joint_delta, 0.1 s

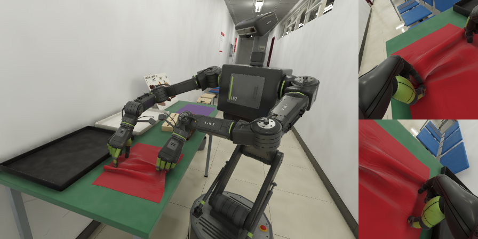R joints 58 46 -63 82 60 -53 8, 596 -260 794, 3 -5 -100, 91 41 0, 40, tips 13 10 124, 14 85 125, 7 44 75, -10 40 66, -22 39 60. L joints 68 0 -90 82 30 -84 114, 513 -108 791, 9 -26 -96, -91 -40 2, 0, tips 17 -35 121, 17 -54 120, 7 -44 64, -10 -42 57, -22 -41 52. Torso joints 360. Base. Camera 949 384 1235, -69 -64 -33, -69 72 6

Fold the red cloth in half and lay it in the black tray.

R491505498502500503500499t502499500i501496500m500500499r500500500l500500500 L495498495497493498504500t500485496i501508498m500499499r500499499l500500500 B500500500
